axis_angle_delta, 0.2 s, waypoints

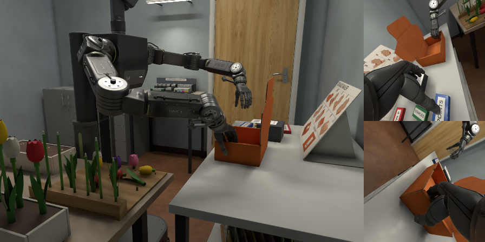R 579 -173 98, 31 2 -95, 4 100 4, 38, tips 12 14 105, 18 65 105, 3 66 105, -11 66 102, -24 67 92. L 569 257 186, -4 -11 -99, -49 87 -8, 79, tips 13 7 104, 18 -85 106, 4 -85 105, -10 -86 102, -23 -85 87. Base. Camera 723 -1075 413, -32 92 -23, 95 33 0

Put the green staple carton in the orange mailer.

right position: -0.8 0.0 3.5; rotation: 0.63 0.77 0.08 0.1; gripper: 4.0; thumb: 0.0 -0.1 0.0; index: 0.0 0.0 0.0; middle: 0.0 0.0 0.0; ring: 0.0 0.0 0.0; little: 0.0 0.1 0.0
left position: 0.0 0.0 0.0; gripper: 7.9; thumb: 0.0 0.0 0.0; index: 0.0 0.0 0.0; middle: 0.0 0.0 0.0; ring: 0.0 0.0 0.0; little: 0.0 0.0 0.0
base: 0.0 0.0 0.0
